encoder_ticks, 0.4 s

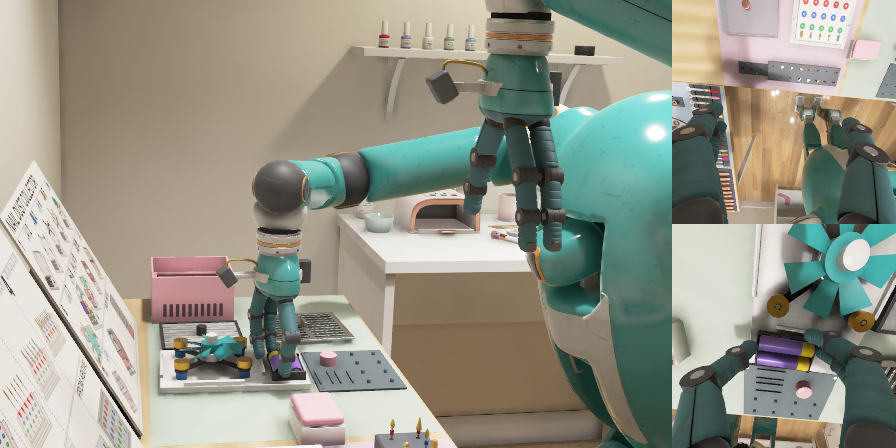R joints 85 46 -55 97 75 -98 145, 510 -117 37, 0 -1 -100, 16 -99 1, 58, tips 0 -39 146, 12 30 146, -12 44 147. L joints 115 94 -56 114 -60 111 -35, 383 302 318, 0 0 -100, 0 -100 0, 126, tips 0 75 145, 12 -74 147, -12 -74 147. Torso joints 419. Base. Camera 746 1070 481, -25 -95 -21, -97 25 4
3013,2573,1420,3148,2904,929,3698,58,0,-39,146,12,30,146,-12,44,147,3356,3112,1410,3344,1362,3309,1649,126,0,75,145,12,-74,147,-12,-74,147,419,0,0,2048

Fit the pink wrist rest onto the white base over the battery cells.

3012,2574,1421,3148,2904,929,3698,73,0,-45,145,12,42,147,-12,47,147,3356,3112,1410,3344,1362,3309,1649,126,0,75,145,12,-74,147,-12,-74,147,419,0,0,2048
